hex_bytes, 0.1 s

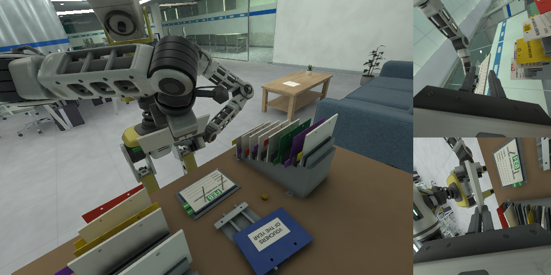R -99 212 384, -24 78 58, 35 63 -69, 4. L -135 314 506, -46 -45 -76, 28 74 -61, 29. Base. Camera 544, -6 54 84, 99 11 0

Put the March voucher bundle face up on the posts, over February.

8567B38A988F81B81AFFA7A87EF85C80E7F780CC77800800800
